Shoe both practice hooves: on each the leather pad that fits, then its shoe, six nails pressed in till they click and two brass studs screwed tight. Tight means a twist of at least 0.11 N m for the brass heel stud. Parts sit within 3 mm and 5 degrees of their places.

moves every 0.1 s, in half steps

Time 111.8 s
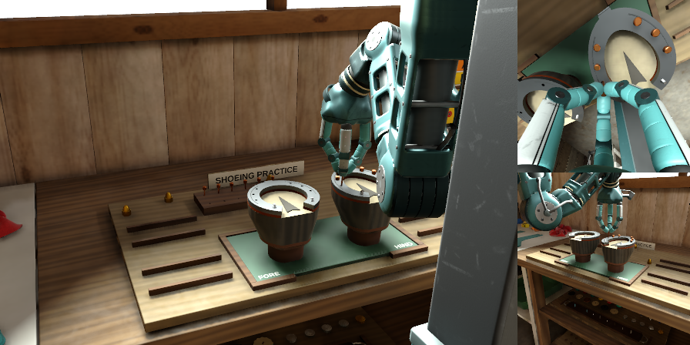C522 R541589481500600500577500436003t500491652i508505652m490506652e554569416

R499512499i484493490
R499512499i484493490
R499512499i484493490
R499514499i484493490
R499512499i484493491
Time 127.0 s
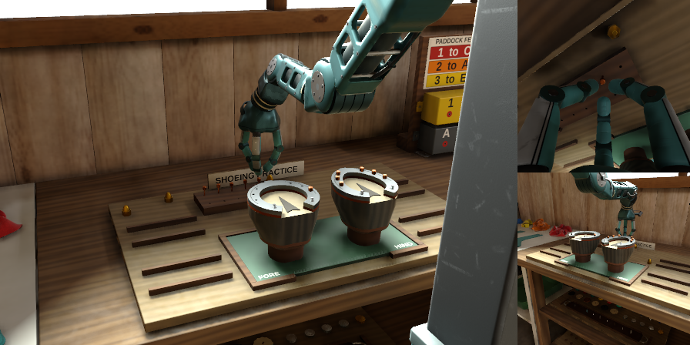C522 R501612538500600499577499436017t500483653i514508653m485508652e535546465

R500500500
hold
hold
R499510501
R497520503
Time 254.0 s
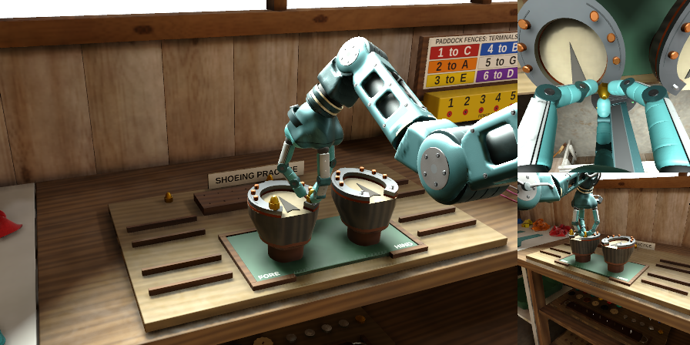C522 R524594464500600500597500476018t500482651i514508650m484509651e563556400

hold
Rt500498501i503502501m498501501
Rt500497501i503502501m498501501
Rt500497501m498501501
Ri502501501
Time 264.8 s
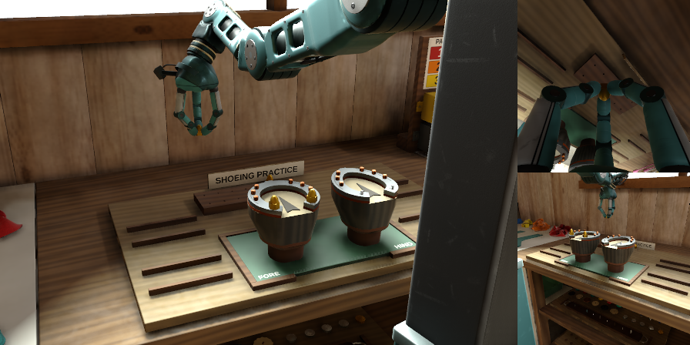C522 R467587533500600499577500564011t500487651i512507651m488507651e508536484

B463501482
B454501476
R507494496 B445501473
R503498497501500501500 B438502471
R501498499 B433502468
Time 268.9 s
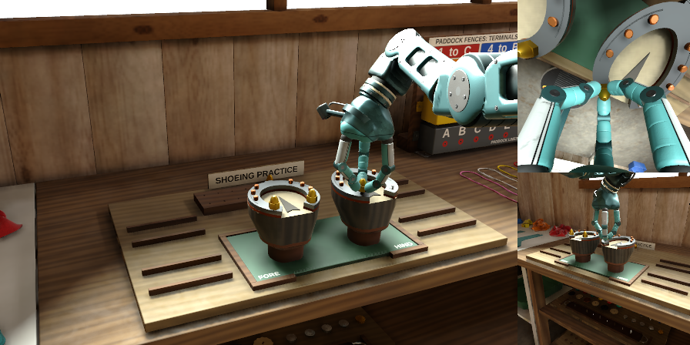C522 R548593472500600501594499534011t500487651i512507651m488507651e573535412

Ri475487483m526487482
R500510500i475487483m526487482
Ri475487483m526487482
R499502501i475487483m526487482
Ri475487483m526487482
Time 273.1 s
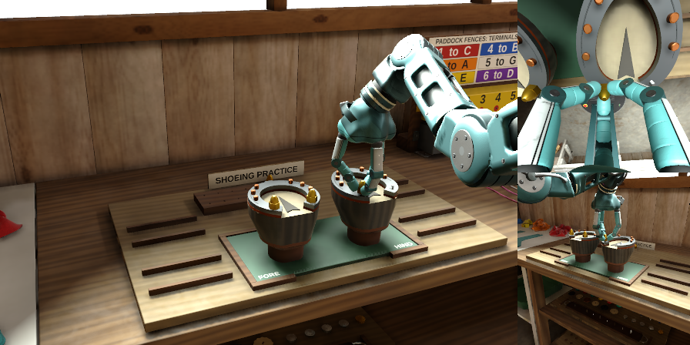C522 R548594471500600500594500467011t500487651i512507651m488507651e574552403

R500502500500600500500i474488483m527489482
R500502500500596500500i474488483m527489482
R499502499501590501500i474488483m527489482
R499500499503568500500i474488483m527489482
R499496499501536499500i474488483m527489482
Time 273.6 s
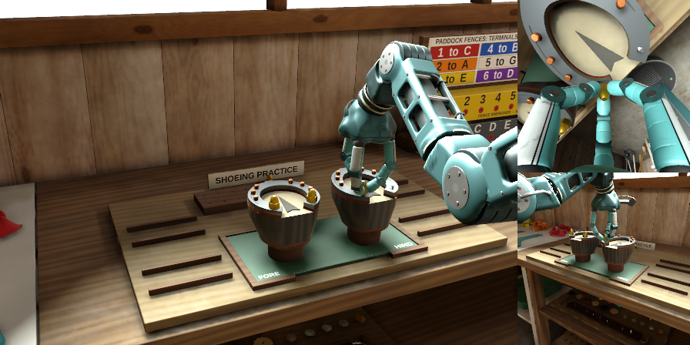C522 R548594471500600500548500413011t500487651i512507651m488507651e570561396

R499494499i474488483m527489482
Ri474488483m527489482
R499494499500500500500i474488482m527489482
Rt500519489i474488482m527489482
Ri474488482m527489482
Rt500511494i484493491m516494491
R500498500t500501499i498499499m502499499
R501500499t500499500i501500500m499500500
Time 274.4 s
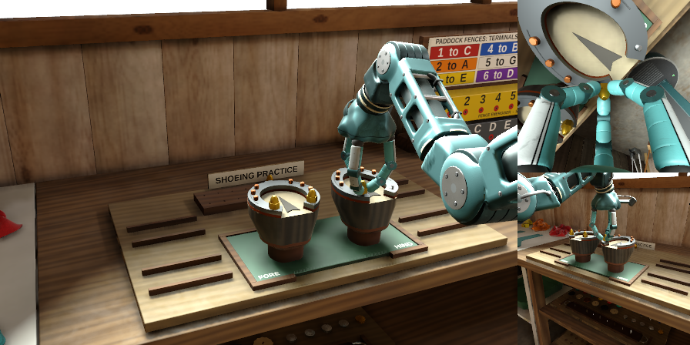C522 R548594471500600500547500412012t500486651i513507652m487507652e569561396

R501502499500496500500t500499500i501501500m499501500
R500502500500494500500t500499500i501501500m499501500
R500500500500492500500t500498500i502501500m498501500
R500500500500490500500t500492500i507504500m493504500
R500500500500484500500i507504500
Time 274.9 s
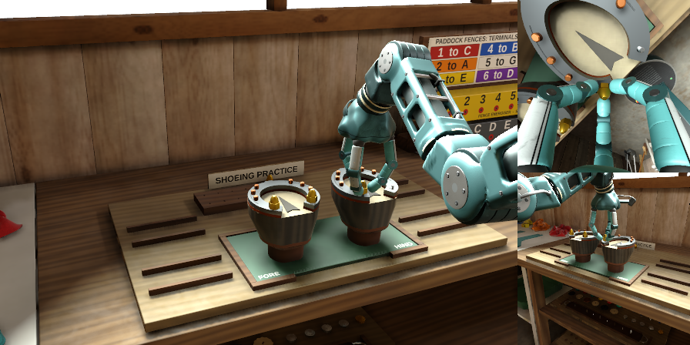C522 R548594471500600500552500414021t500482651i517510652m484509652e570561396

R500500500500468500500t500494501
R500500500500442500500t500497501m497502501
R501500501500418500500
R501500501500402500500t500499500
R501500501499400501500
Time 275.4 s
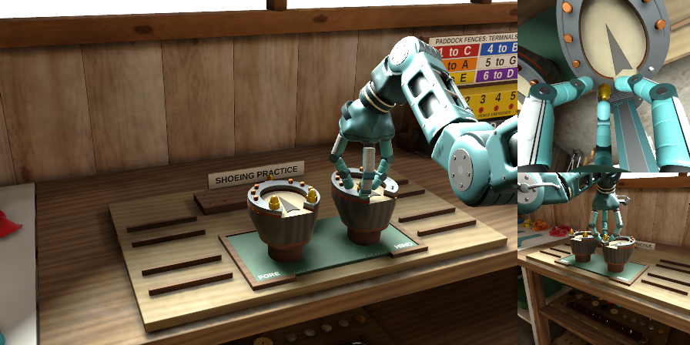C522 R548594471501600500589499454034t500475652i522513652m478513653e573556401

R500498500499404501500
R500498500500416500500
R500498494500432500500
R502500486500458500500
R509500476500492500500
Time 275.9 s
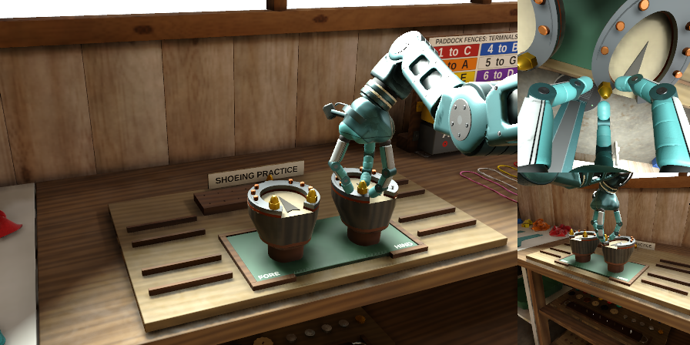C522 R548594470500600500598500519034t500475652i522513652m478513653e574544408

R520500475500504500500
R529500489500490500500
R527500506499484501500
R510500515499508501500
R495502517500546500500
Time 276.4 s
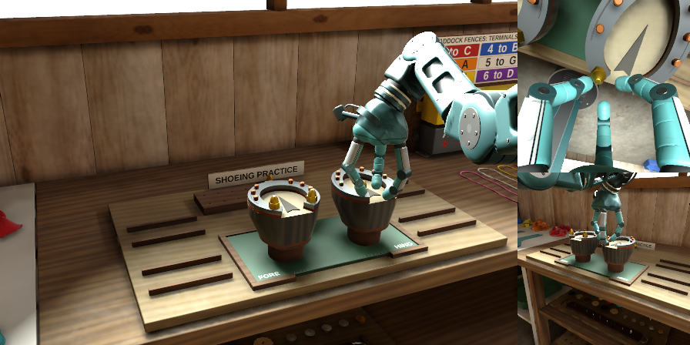C522 R553594468499600500598501520034t500475652i522513652m478513653e577546407

R489502512500586497500
R495498509501612499500
R506500503501624499500
R517500499503616500500t500504499
R524502498503594500500t500506499
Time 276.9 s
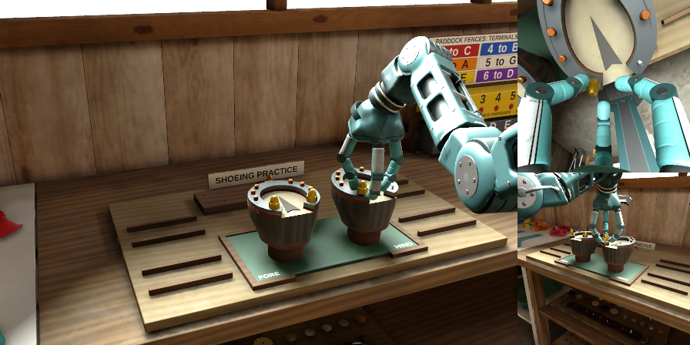C522 R552594469500600499578500437038t500470654i522513652m478513653e574560398

R517500502t500507498
R494500519500490500500t500507498
R473498524500436500500
R463500507500402500500t500501500
R471502484500386500500t500498501
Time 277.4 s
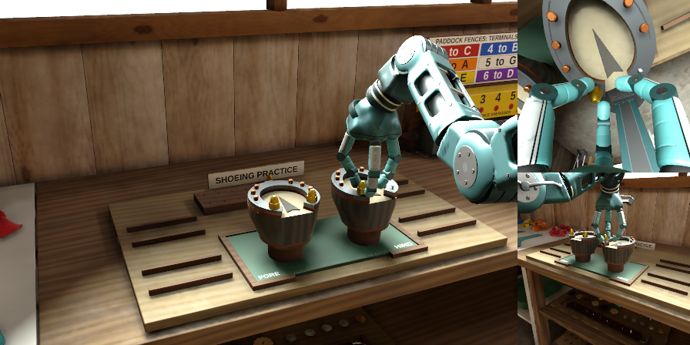C522 R550594472500600499587499451032t500477652i522513652m478513653e574555401

R493500466500384500500
R517498470501398501500
R532498486500426503500t500499500
R530498506499464501500
R512500517499506499500
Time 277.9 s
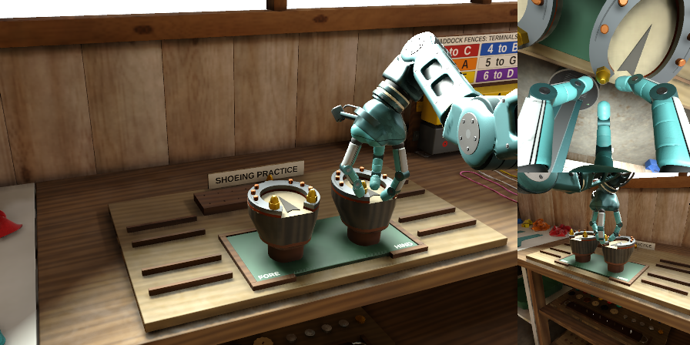C522 R552594467500600500597500522034t500475653i522513652m478513653e576547407

R495502517499546499500
R488500510501586499500
R496500507501612499500
R507502501501624499500
R517502499501616501500t500504499
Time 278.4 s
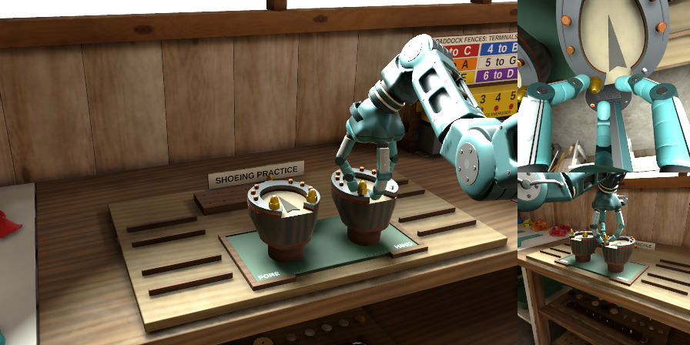C522 R551594469501600499589499454037t500470654i522513652m478513653e575557400

R524502498503594500500t500506498
R516500504501550499500t500508498
R494498519501490499500t500508498
R473498524500438500500t500505498
R463500507500402500500t500501500
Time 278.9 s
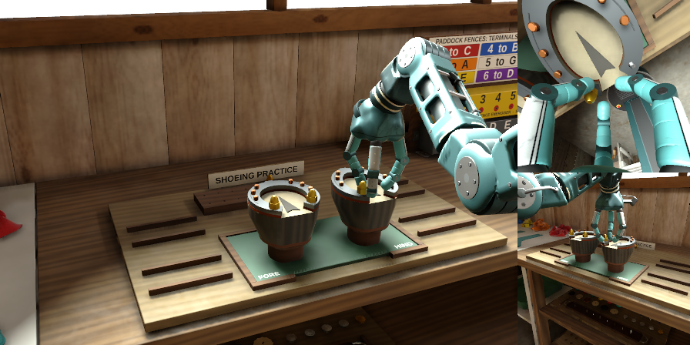C522 R552594472500600499576499436032t500478652i522513652m478513653e574557400

R473502483500386500500t500498501
R495500468501384501500t500497501
R517498470500398503500
R532498486499426501500
R528498505499464501500t500499500
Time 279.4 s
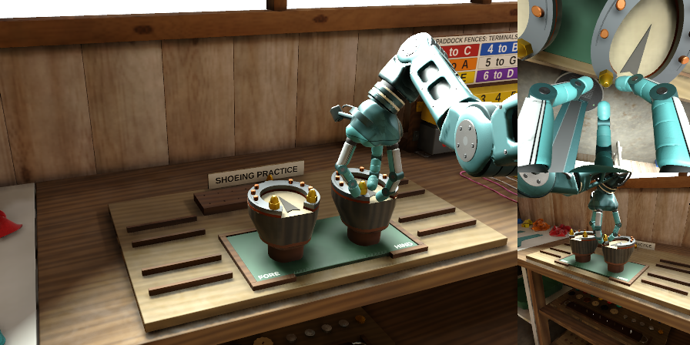C522 R552594467500600500598500519034t500475652i522513652m478513653e576548406

R510500515500506500500
R495502517500546500500
R489502512500586497500
R496500507501612499500
R507502501501624499500t500503499
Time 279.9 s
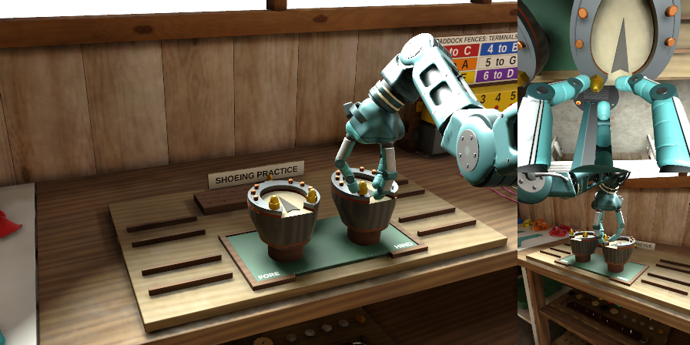C522 R551594469501600499596499474036t500472653i522513652m478513653e575554402

R517502499501616501500t500504499
R523500496501594501500t500506499
R522500494501564499500t500508498
R514500494501534499500t500508498
hold
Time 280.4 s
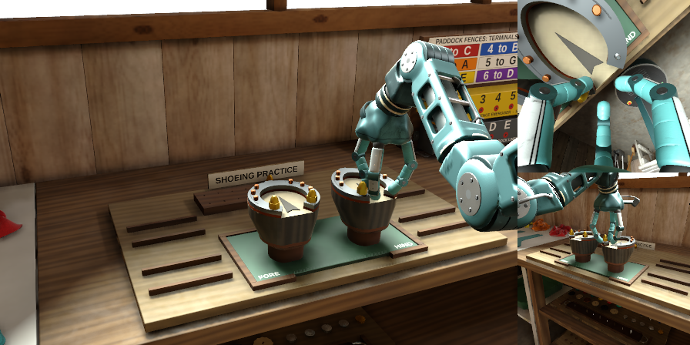C522 R555594469500600500557500418033t500477652i522513652m478513653e574563395

Rt500499500
Rt500497501
hold
R499500501500496500500
R488498516500472500500
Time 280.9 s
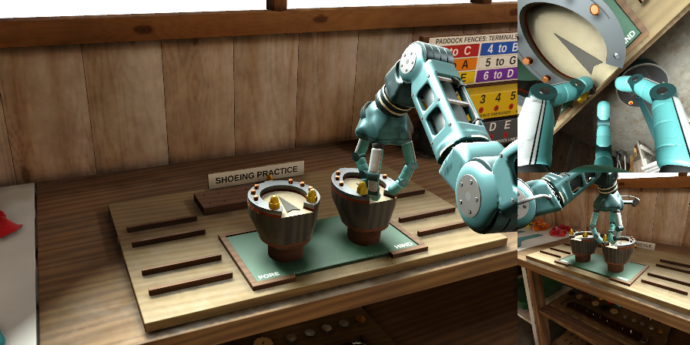C522 R555594469500600500557500418034t500475653i522513652m478513653e574563395

R474498531500442500500
R465500520500412500500
R466502496500392500500
R485500472500384500500
R506496464500388503500
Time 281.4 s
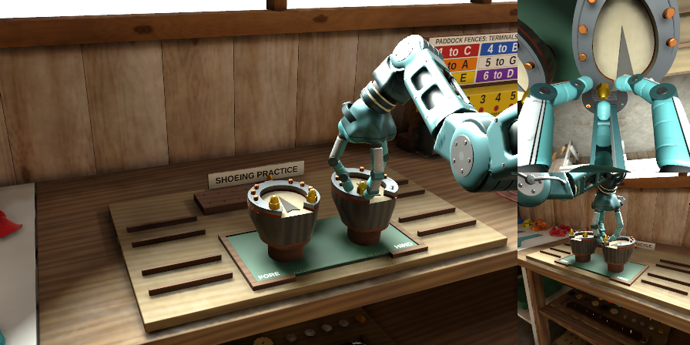C522 R548594470501600500598499480034t500475653i522513652m478513653e574553403

R525498477500412503500
R532498497499442501500
R522500512499484499500
R503500517499524499500
R491502513500568500500
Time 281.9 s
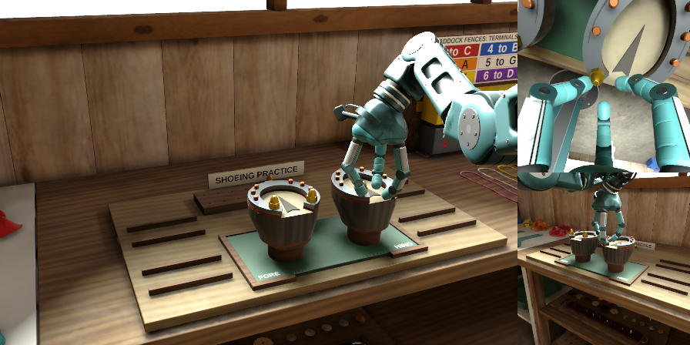C522 R553594468500600500598500520034t500475653i522513652m478513653e576547407

R490500510501602499500
R502500504501620499500t500502499
R513500501503622500500
R521502498503606500500t500505498
R521500498501578501500t500507498
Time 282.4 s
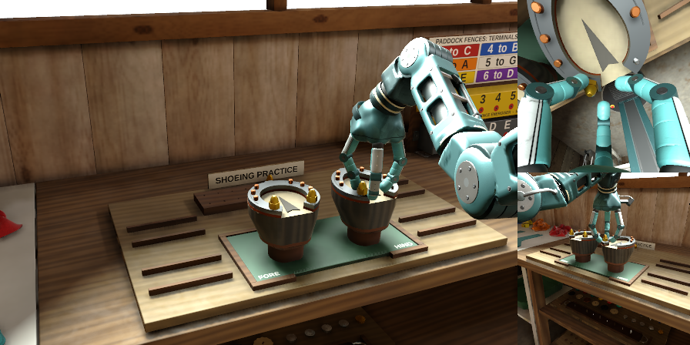C522 R553594469500600500573500431038t500470654i522513652m478513653e574561397

R506500511500520500500t500508498
R484498526501462499500t500507498
R467498518501416499500
R464500494500394500500t500499500
R482502472499384501500t500497501
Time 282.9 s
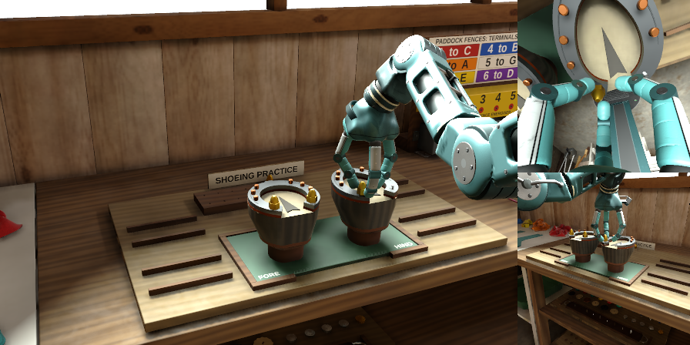C522 R549594472501600499592499460032t500478651i522513652m478513653e574554402

R506500464500388503500
R526498478500412503500
R534498496500442500500
R522498512500484500500
R501500517500524500500
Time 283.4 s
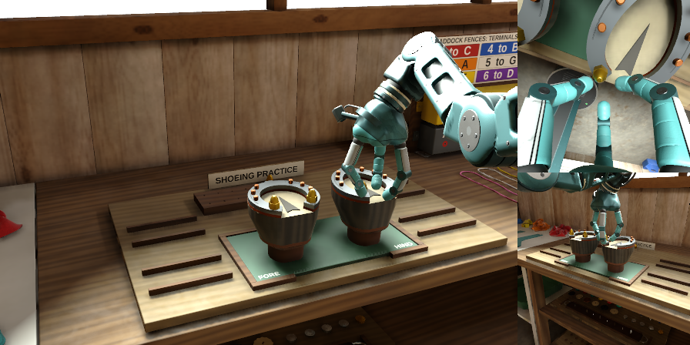C522 R553594468500600500597500523034t500475652i522513652m478513653e576547407

R489502515500568500500
R490500510501600499500
R502500504501620499500
R513502501500624500500t500503499
R521502498501606501500
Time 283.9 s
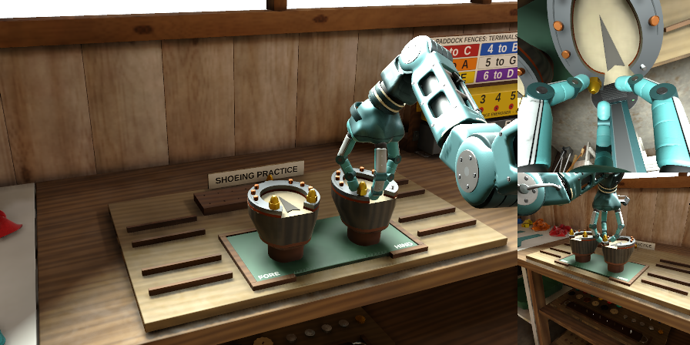C522 R551594469500600499589499454037t500471654i522513652m478513653e575559399

R523500496503578500500t500507498
R505500510501520499500t500508498
R482500525500462500500t500507498
R467498518500416500500
R466500496500392500500t500499500
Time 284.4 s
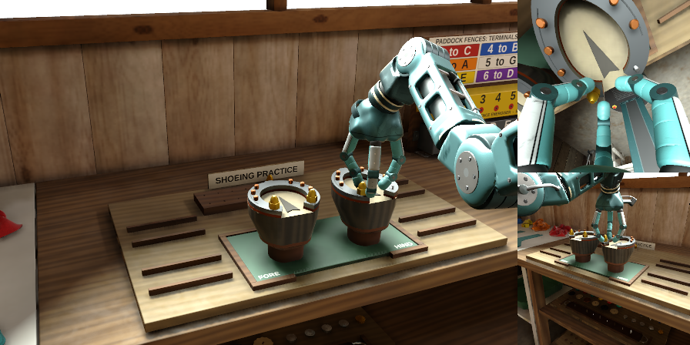C522 R551594472500600499582500442032t500478652i522513652m478513653e574556400

R481500474500384500500t500497501
R506498464501388501500
R526498475501412501500
R534500496499440501500t500499500
R520500513499484501500
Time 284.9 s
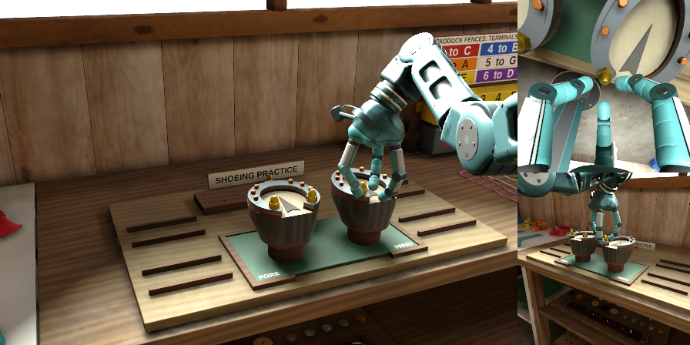C522 R552594467500600500598500522034t500475652i522513652m478513653e576548406

R502500518500526500500
R491502513499570499500
R490500510500600497500
R502500504501620499500
R513502501503624500500t500503500
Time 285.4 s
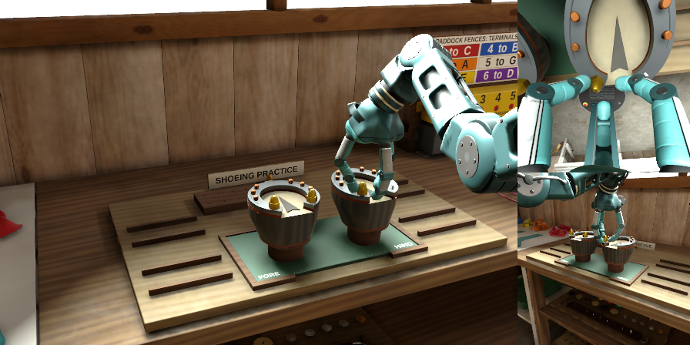C522 R551594469501600499593499463037t500471653i522513652m478513653e575555401

R521502498503606500500t500505499
R523500496500576500500t500507498
R505500510500520500500t500508498
R482500525501462499500t500507498
R467498518501416499500
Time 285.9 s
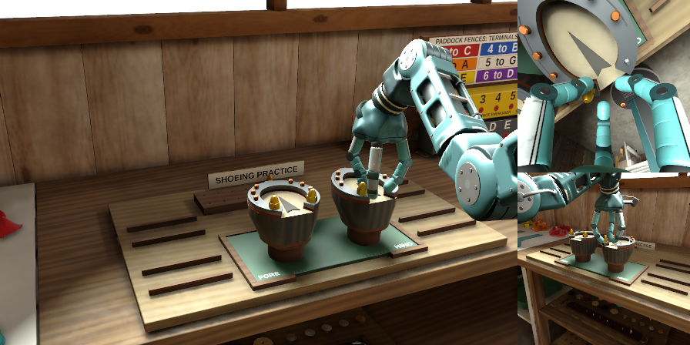C522 R553594471500600499571500430033t500477652i522513652m478513653e574559398

R463500498500396500500t500499500
R474500490500424503500t500497501
R490498493501466501500
hold
Rt500499500
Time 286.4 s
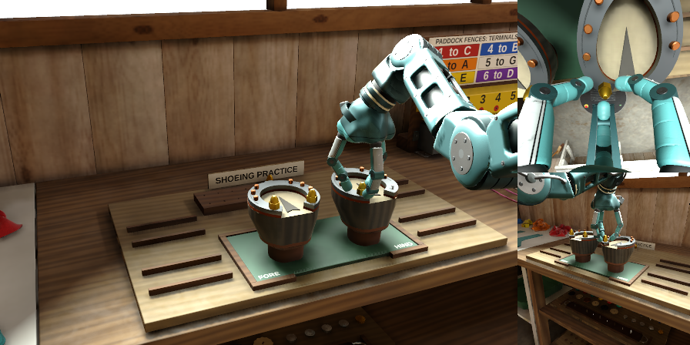C522 R548594471500600500596500474034t500475653i522513652m478513653e573553403

R501500499499496501500
R507502484500462500500
R516502471500422500500
R526500478500418500500
R532498497499442501500
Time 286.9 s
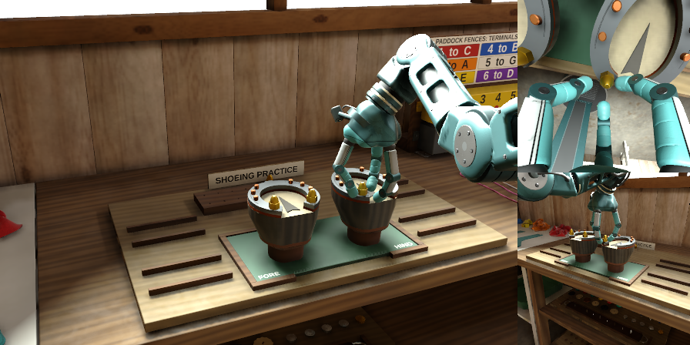C522 R551594467500600500599500514034t500475653i522513652m478513653e575550405

R520498513499486501500
R501500517500524500500
R491500513499568499500
R490500510501600499500
R500500506501620499500
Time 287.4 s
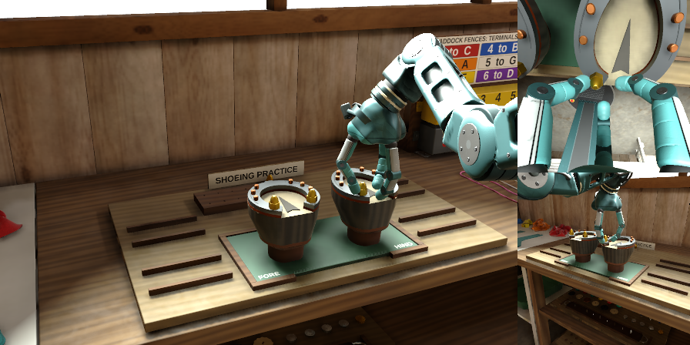C522 R552594469500600499599500484036t500472653i522513652m478513653e576552404

R511502500501624499500t500504499
R521502498501606501500
R523502496501578501500t500507498
R506500511500520500500t500508498
R481498526501462499500t500507498
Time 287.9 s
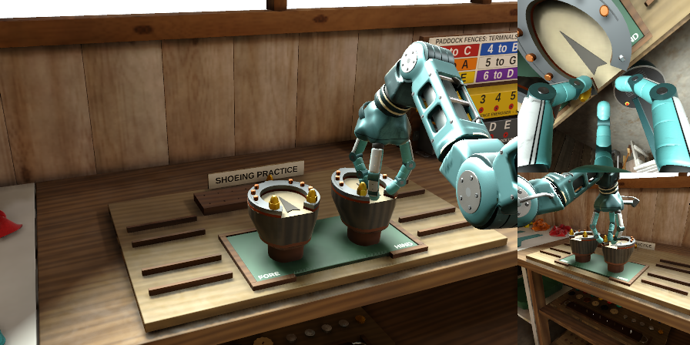C522 R554594470500600499563500423034t500475652i522513652m478513653e574561396

R465498517501416499500
R464500494500392500500t500499500
R482500472500384500500t500497501
R506498464501388501500t500497501
R526498478500412503500
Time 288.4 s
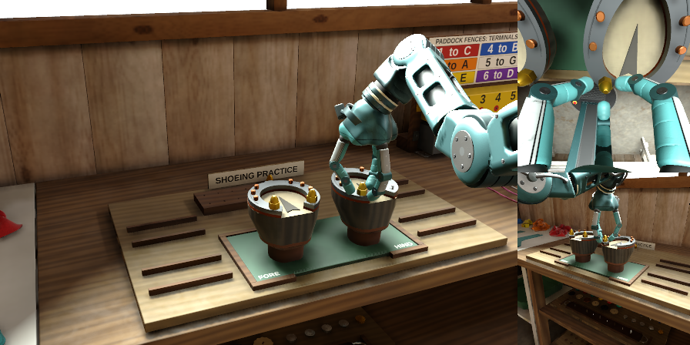C522 R549594468501600500600499499034t500476652i522513652m478513653e574552404

R534498499499442501500t500499500
R522500512499484501500
R502502515499524499500
R491502513499568499500
R490500510501602499500
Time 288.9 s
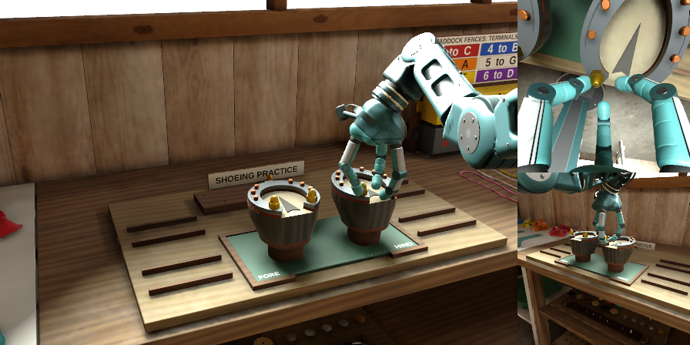C522 R552594469500600499600500503036t500473653i522513652m478513653e576549406

R502502504501620499500
R513502501501624499500t500503499
R520502499503606500500t500505499
R523502499503578500500t500507498
R506500511500520500500t500508498
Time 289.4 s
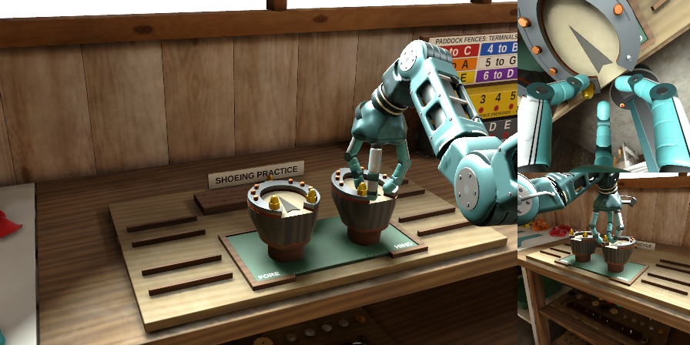C522 R554594470500600500564500423036t500472653i522513652m478513653e574562396

R484498526500464500500t500504499i499499501m502499500
R474496522501434499500t500502500i498499500m504498499
R476500505501430499500t500507498i491495497m511494496
R481502494500432500500t500501500i498499500m502499500
R485500489500432503500m498501501
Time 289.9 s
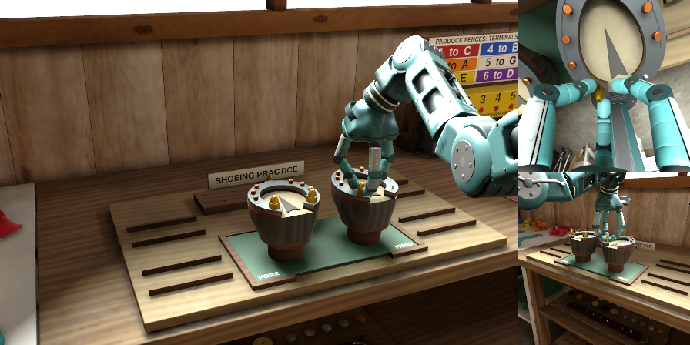C522 R549594472501600500592499460022t500480651i517510651m484509651e574554402

R491498492500426503500m495503502
R496500496500420500500t500501501i499500501m500500501
R497502500500418500500t500502500i497498499m503498499
R499502501500426500500t500508497i489494495m512493495
R499500501500452500500t500504500i497498500m504498500
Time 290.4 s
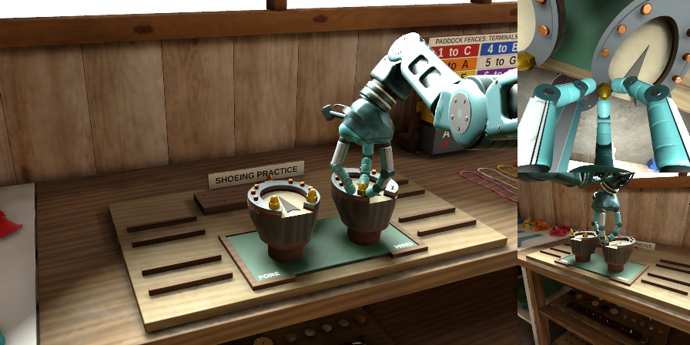C522 R548595471500600500597500526020t500481652i515509651m485509651e573540410

R500500500500480500500t500503501i498499501m498501501
Rt500501500i498499499m504498498
Rt500511493i484491490m517490489
Rt500517489i478487484m524486484
R500500500500502500500t500515491i479488486m522488486
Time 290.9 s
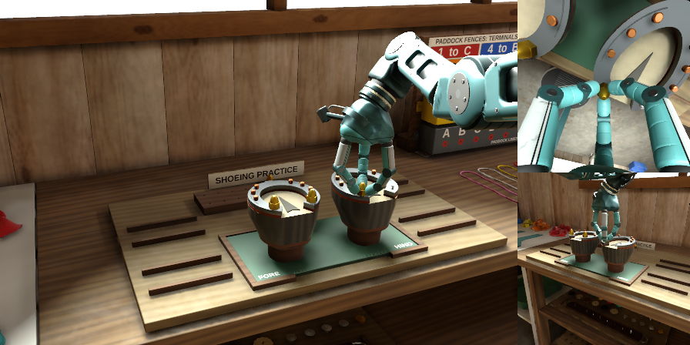C522 R548594471500600500594500534013t500486650i513507650m487508650e573536412

R500500500500518500500t500513493i481489487m520488487
R500500500500538500500t500509496i486492492m515491492
R500506500500562500500t500505498i492495496m510494495
R500506500500582500500t500506497i490494495m511494494
R499506499500592500500t500507496i490494494m512493493
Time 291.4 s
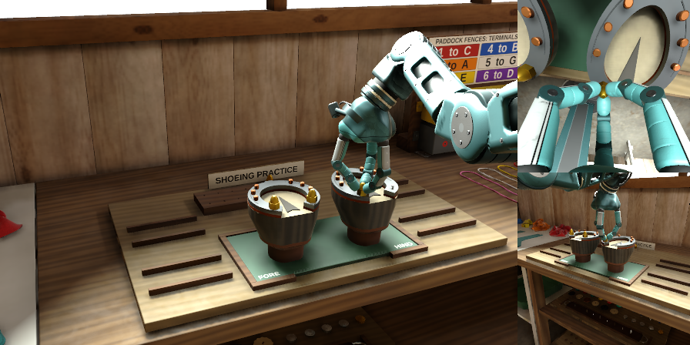C522 R548594471501600500600499496009t500487650i510506649m489506650e574548406

R499506499500594500500t500509496i488493493m514492492
R499506499499596501500t500510495i486492492m515491491
R497506500500596503500i486492491m516491490
R497508500501590501500t500512494i485491491m516491490
R496508502500580500500t500510495i487493492m513492492
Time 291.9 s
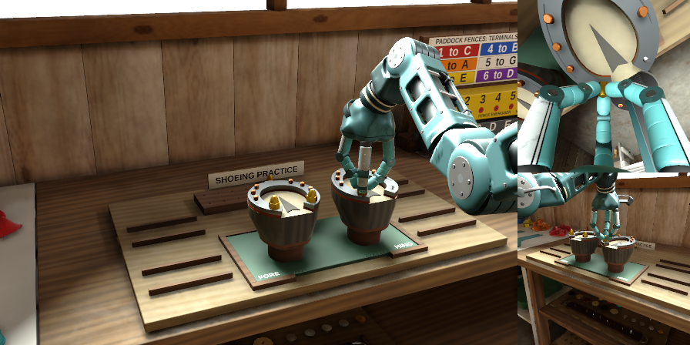C522 R549594471500600500566500425008t500486650i510506649m490506649e571559398

R496506502500552500500t500504498i495497497m505497497
R496504502t500499500i501500500m499500500
R499504501501506499500t500498500m499501500
Rt500498500i501500500m499501500
Rt500498500i501501500m498501500
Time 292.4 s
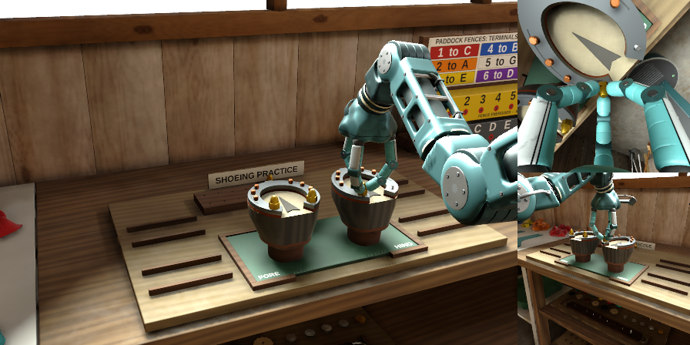C522 R548594471500600500547500412012t500485650i512507650m488507650e570561396

Rt500497500i502501500m498501500
Rt500498500m498501500
Ri501501500
hold
hold
R500500500500458500500
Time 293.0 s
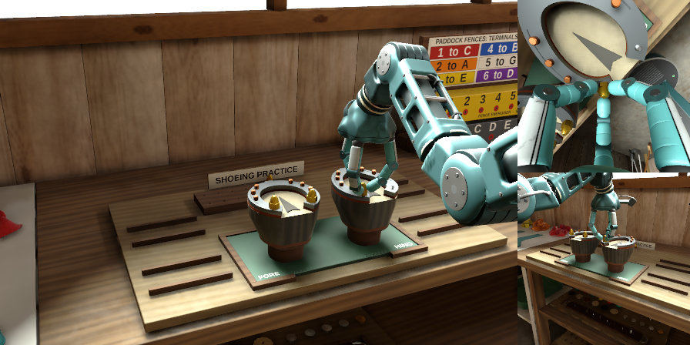C522 R548594471500600500547500412017t500482650i514508650m486508650e569561396

R500500500500416500500
R501500501499396501500i501501500m499501500
R500500503499394501500
R500502503500394500500
R499502501501400501500t500498503i502501503m498501503
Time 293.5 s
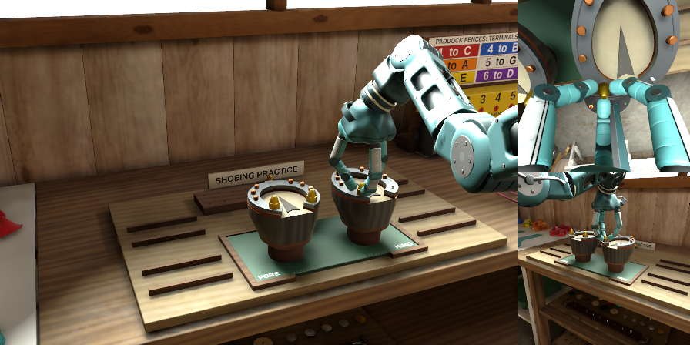C522 R548594471501600500594499467019t500482650i515509650m485509650e573552403

R500500500500436503500t500503503i497498503m503498503
R500498500499474501500t500501502i500500502m500500502
R501500499500496500500t500508496i490494495m510494495
Rt500518490i478487486m522487486
Rt500526485i469482476m532482476
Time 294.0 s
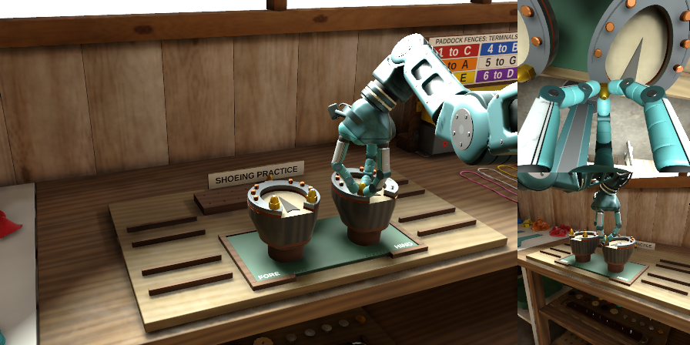C522 R548595471500600500600500504012t500486651i513507651m488507651e574546407

R500500500500504500500t500525485i468481474m531482475
R500500500500520500500
R500502500499540499500i470483476m530483476
R500504500499564499500
R500504500500584500500
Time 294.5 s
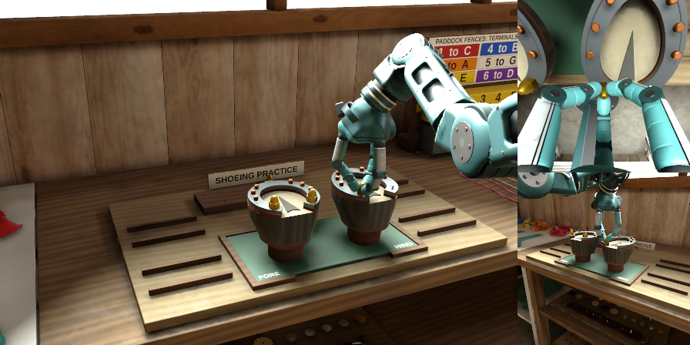C522 R548594471500600499598500479009t500488650i511506651m489506651e574551404

R500504500500598500500
R500504500500600500500
R500504500501594499500t500522487i471484478m528484478
R499506499500580500500t500521487i474485479m527485479
R497506500500550500500t500515491i481489486m521488486
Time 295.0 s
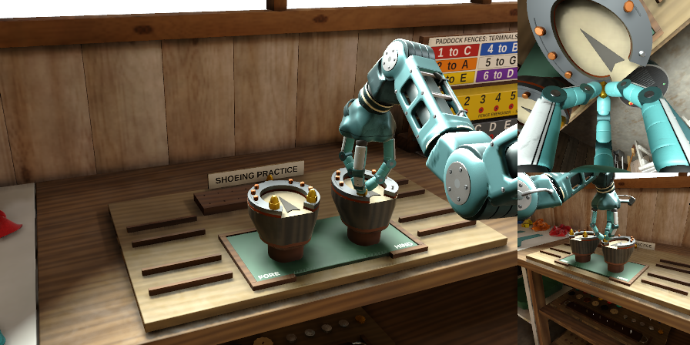C522 R548593471500600500554500416007t500488651i510506650m489506651e570560397

R497504500t500503498i495497497m507496496
Rt500490502i509505502m493504502
R497504500t500489502i511506502m490506502
R497504500500502500500t500489502i512507503m489507502
R500502500t500496500m493504501
